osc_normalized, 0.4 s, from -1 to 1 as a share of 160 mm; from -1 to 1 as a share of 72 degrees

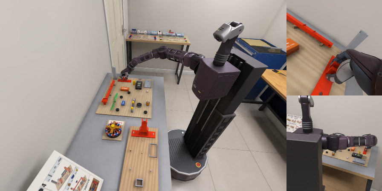R 563 -480 878, 6 20 -98, 96 -26 1, 21, tips 13 18 104, 20 52 105, 5 52 104, -8 34 51, -17 33 47. Base. Camera 618 583 1614, -17 -73 -66, -98 19 4

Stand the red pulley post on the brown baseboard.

[-0.002, 0.042, 0.139, 0.000, 0.001, 0.004, 0.85, 0.000, 0.000, 0.000, 0.000, 0.000, 0.000, 0.000, 0.000, 0.000, 0.001, -0.001, -0.013, -0.002, 0.007, -0.013, 0.000, 0.000, 0.000]
